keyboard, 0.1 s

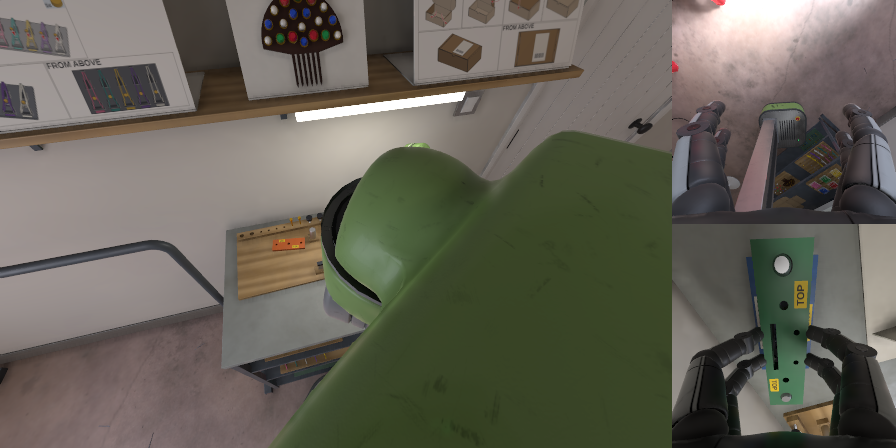R 253 732 653, 0 100 0, -12 0 -99, 43, tips 18 -28 146, 18 31 146, -18 31 146, -18 -28 146. L -300 601 -564, 0 100 0, -82 0 58, 126, tips 18 74 147, 18 -74 147, -18 -74 147, -18 74 147. Base. Head -60 52. Camera 1661, 0 79 62, 100 0 0

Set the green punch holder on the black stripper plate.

R> f2 x15
